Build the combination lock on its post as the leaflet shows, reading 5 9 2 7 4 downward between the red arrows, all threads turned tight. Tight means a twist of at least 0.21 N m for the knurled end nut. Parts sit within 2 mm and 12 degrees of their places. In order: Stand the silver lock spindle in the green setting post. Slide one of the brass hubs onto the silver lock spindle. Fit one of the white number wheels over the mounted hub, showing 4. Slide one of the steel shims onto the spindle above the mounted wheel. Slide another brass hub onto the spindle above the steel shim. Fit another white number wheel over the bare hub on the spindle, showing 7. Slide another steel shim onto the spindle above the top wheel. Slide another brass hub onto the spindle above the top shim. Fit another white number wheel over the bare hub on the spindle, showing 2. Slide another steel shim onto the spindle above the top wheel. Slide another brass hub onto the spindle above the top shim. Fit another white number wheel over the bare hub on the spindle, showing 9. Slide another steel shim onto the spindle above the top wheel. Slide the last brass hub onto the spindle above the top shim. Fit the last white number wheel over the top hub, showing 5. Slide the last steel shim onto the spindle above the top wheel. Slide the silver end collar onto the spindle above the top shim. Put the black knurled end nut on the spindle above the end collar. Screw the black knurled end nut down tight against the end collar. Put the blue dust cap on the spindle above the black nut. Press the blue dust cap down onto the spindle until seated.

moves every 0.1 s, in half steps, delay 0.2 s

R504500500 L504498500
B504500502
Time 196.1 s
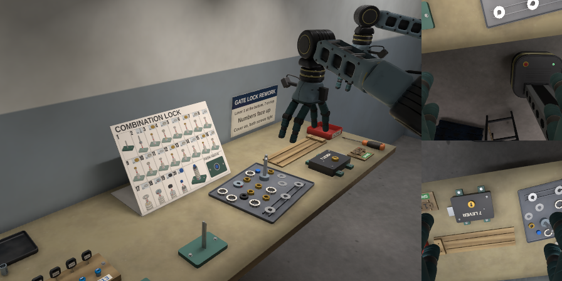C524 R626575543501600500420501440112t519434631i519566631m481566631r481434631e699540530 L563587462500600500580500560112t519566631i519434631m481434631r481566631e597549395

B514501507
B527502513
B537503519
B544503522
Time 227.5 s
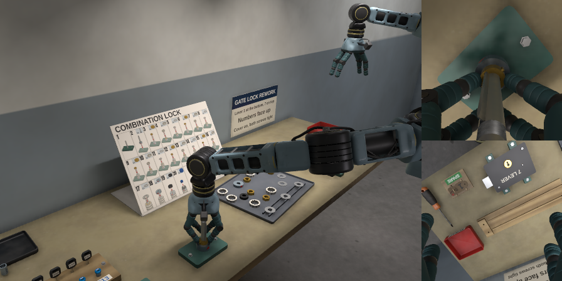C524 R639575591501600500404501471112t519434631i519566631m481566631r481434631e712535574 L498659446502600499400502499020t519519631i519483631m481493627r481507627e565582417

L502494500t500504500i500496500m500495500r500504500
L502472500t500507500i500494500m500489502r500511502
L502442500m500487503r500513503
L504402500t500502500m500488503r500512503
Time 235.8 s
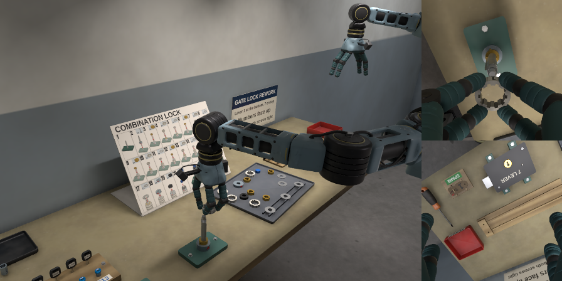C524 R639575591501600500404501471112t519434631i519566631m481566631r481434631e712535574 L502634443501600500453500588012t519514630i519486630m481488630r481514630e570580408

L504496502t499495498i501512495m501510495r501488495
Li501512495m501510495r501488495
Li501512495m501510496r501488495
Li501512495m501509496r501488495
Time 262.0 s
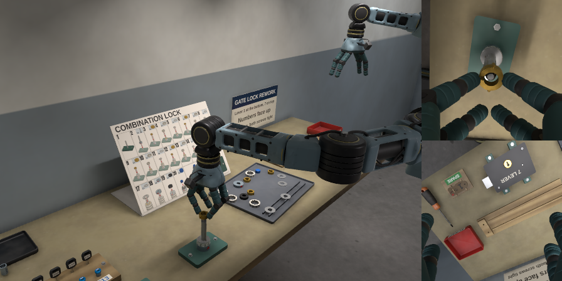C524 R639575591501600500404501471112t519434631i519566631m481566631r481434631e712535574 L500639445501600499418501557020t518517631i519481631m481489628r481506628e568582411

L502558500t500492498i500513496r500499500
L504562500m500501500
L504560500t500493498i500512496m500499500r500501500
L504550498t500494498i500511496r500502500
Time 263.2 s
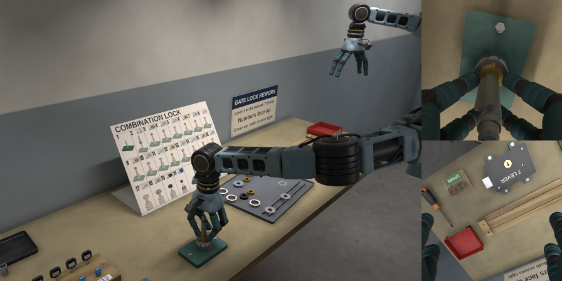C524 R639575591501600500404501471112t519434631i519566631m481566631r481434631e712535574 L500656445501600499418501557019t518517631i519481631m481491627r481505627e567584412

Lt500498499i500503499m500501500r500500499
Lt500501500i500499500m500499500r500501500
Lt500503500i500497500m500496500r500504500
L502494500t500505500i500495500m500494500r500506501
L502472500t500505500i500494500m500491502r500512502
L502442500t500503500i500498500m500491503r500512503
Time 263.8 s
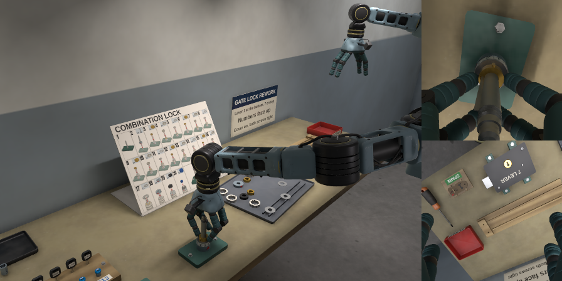C524 R639575591501600500404501471112t519434631i519566631m481566631r481434631e712535574 L500656445501600499418501557026t518520631i519478631m481488628r481508627e567584412

L502400502m500493503r500511503
L505372508500496500500i500502500m500495502
L511378541500476500500m500497501r500504501
L517406579500450498500i500501500
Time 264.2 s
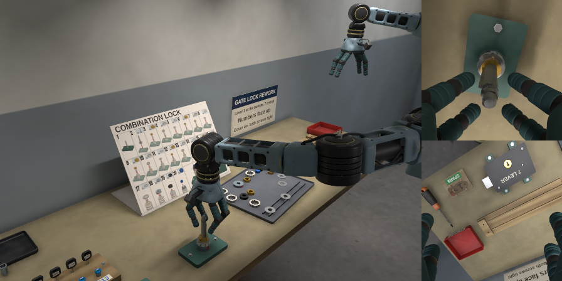C524 R639575591501600500404501471112t519434631i519566631m481566631r481434631e712535574 L500643446500600499417501556031t518523631i519476631m481479631r481521631e568582411

L522452619500426498500
L525494645500412500500m500499500r500501500e472482570
L528532655500404500500e469494580
L530554654500402500500e474498588
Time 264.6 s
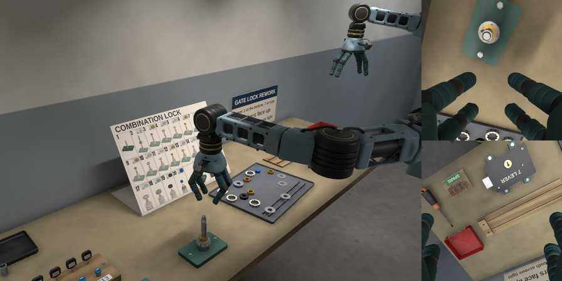C524 R639575591501600500404501471112t519434631i519566631m481566631r481434631e712535574 L503634464501600499402501520030t518523631i519477631m481478631r481522631e565580417

L532568652502402500500
L532574652502402502500
L530574652502402502500
L530574650502406502500
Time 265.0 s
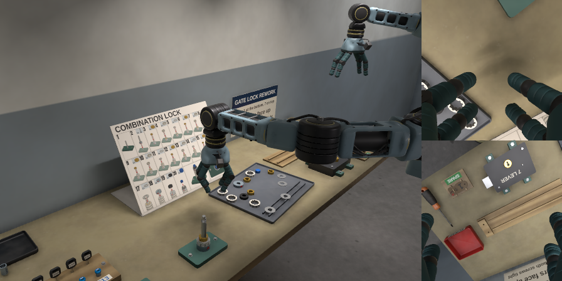C524 R639575591501600501404501471112t519434631i519566631m481566631r481434631e712535574 L507642485501600499404501473030t518523631i519477631m481477631r481523631e561580432

L527568637502418502500
L524560617502434502500
L520546587502454502500
L514534559502472502500
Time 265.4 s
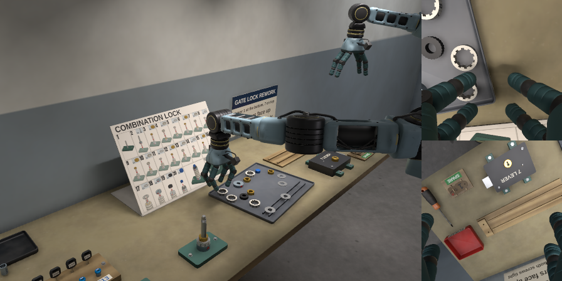C524 R639575592501600500404501471112t519434631i519566631m481566631r481434631e712535574 L511655510501600500428500430030t518523631i519477631m481477631r481523631e560584451

L508518534502484502500
hold
L504502504
L504500500500500500500
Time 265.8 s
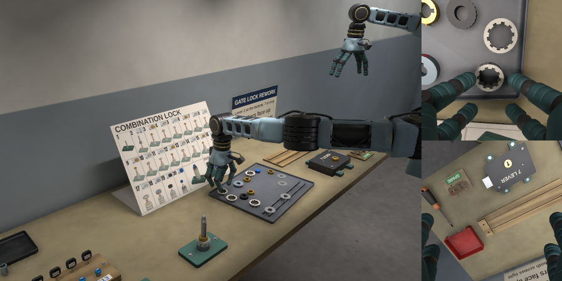C524 R639575591501600500404501471112t519434631i519566631m481566631r481434631e712535574 L512658516500600501436500424030t518523631i519477631m481477631r481523631e561587458

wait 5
L502498498
L502498496
hold
hold
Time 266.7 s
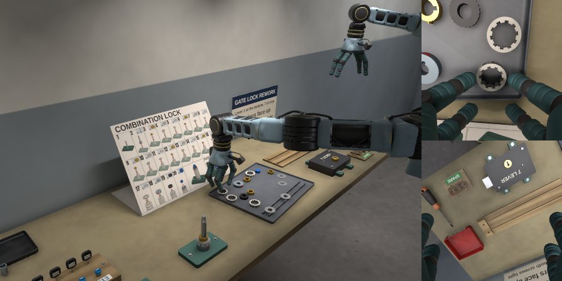C524 R639575591501600500404501471112t519434631i519566631m481566631r481434631e712535574 L512658516500600500435500424030t518523631i519477631m481477631r481523631e561587458

L502498498
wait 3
L510514495
L516528493
L516538493
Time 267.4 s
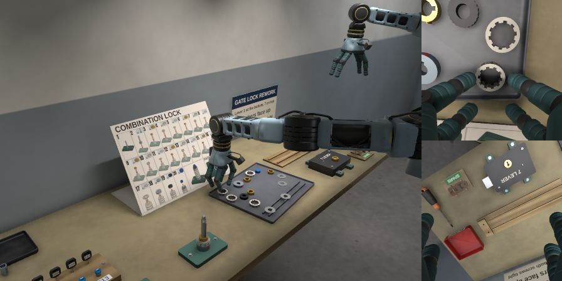C524 R639575591501600500404501471112t519434631i519566631m481566631r481434631e712535574 L513659515500600500435500424030t518523631i519477631m481477631r481523631e561587458

L512536493
L508524497
L504512498
hold
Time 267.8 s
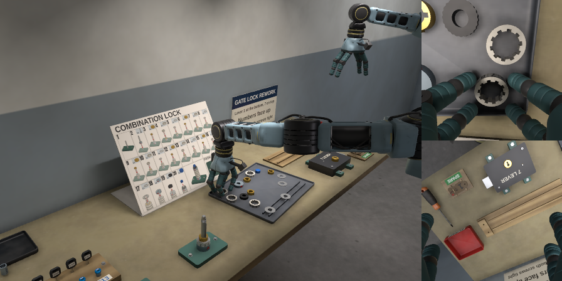C524 R639575591501600500404501471112t519434631i519566631m481566631r481434631e712535574 L514664514500600500435500424030t518523631i519477631m481477631r481523631e561589457

hold
Lt500495500i500506500m500506500r500495500
Lt500499500i500503500m500503500r500498500
Lt500494499i500509498m500508498r500492498
Lt500490497i500514495m500513495r500487495
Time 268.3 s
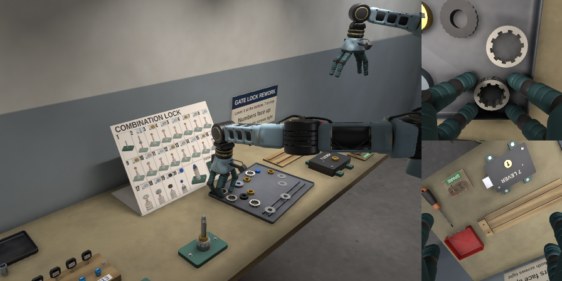C524 R639575591501600500404501471112t519434631i519566631m481566631r481434631e712535574 L514665514500600500435500424028t518522631i519478631m481479631r481521631e561590457

Lt500489497i500514495m500514495r500486495
L504500500500498500500t500492498i500512496r500488496
L504494500
L502474498r500490497
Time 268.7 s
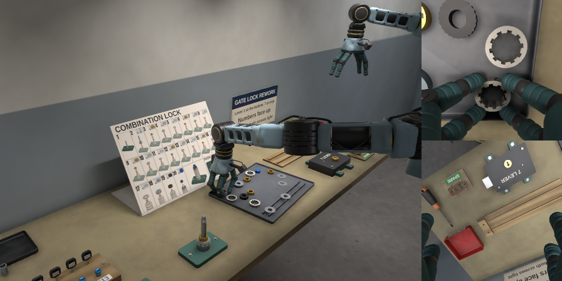C524 R639575591501600500404501471112t519434631i519566631m481566631r481434631e712535574 L514665514500600500435500424014t519516629i519486629m481487629r481515629e561590457

L499448490
L491426460
L483414425
L473418390
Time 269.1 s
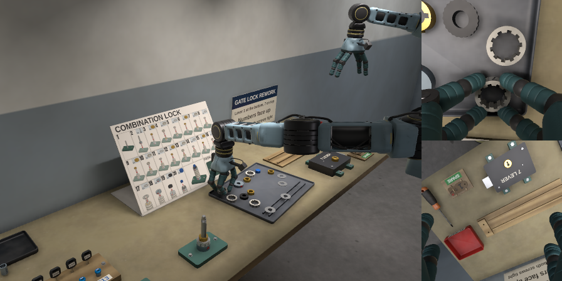C524 R639575591501600500404501471112t519434631i519566631m481566631r481434631e712535574 L514661514500600500436500423013t519515630i519486629m481488629r481514629e561587454

L465424364500498500500
L462432350
L460434346
L460436346500498500500
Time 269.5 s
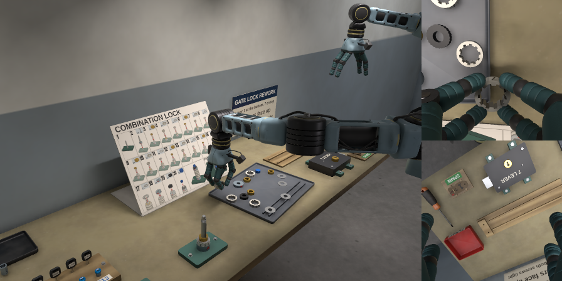C524 R639575591501600500404501471112t519434631i519566631m481566631r481434631e712535574 L509648497500600501436500423013t519515630i519486629m481487629r481514629e560582437

L462438344
L462446342498498500500
L462456344498498500500
L465472356
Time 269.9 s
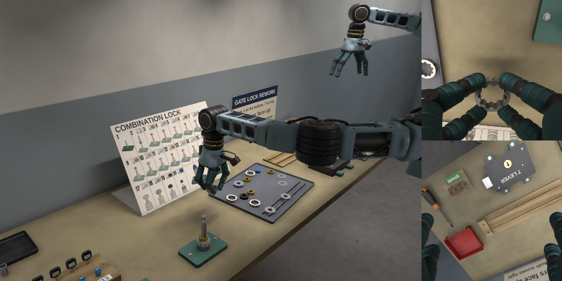C524 R639575591501600500404501471112t519434631i519566631m481566631r481434631e712535574 L502638473500600501437501422013t519515630i519486629m481487629r481514629e563580423

L468486374498498500500
L478496403
L486500433498498500500
L494500462
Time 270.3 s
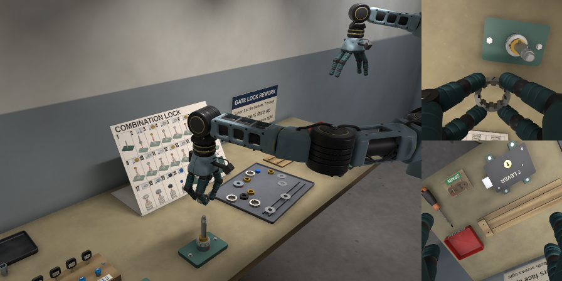C524 R639575591501600500404501471112t519434631i519566631m481566631r481434631e712535574 L496634450500600501438501422013t519515630i519486629m481487629r481514629e566580416

hold
hold
L502498498
hold
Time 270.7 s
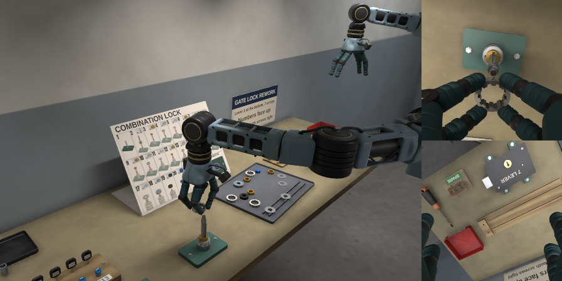C524 R639575591501600500404501471112t519434631i519566631m481566631r481434631e712535574 L495634444500600500438500421013t519515630i519486629m481487629r481514629e566580415

hold
hold
hold
hold
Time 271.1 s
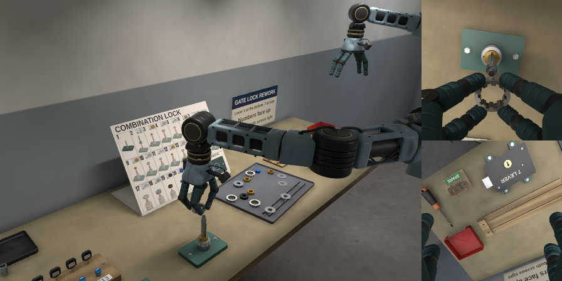C524 R639575591501600500404501471112t519434631i519566631m481566631r481434631e712535574 L494634444500600500438500421013t519515630i519486629m481487629r481514629e566580415

L504498502
hold
Li501510496m501508498r501489496
hold
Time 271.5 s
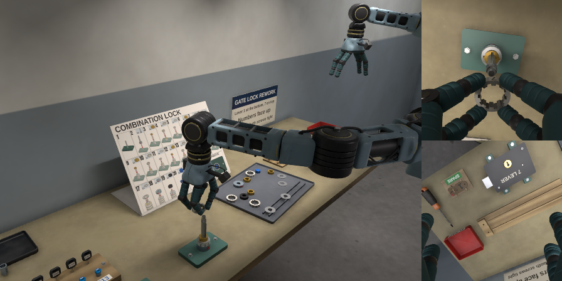C524 R639575591501600500404501471112t519434631i519566631m481566631r481434631e712535574 L494634444500600500438500421013t519515630i519486629m481487629r481514629e566581415

hold
L515504491496506500500
L527514482494512500500
L527528482496512502500
